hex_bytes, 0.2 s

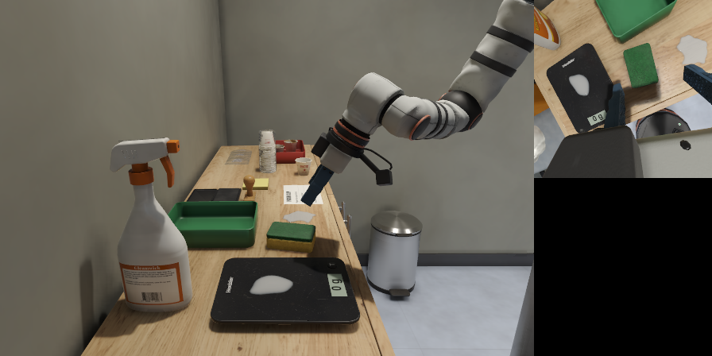R 72 247 607, -48 87 13, 26 0 97, 86. Camera 372, -1 32 95, 100 3 0

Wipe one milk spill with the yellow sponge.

7858008D18008008001AB
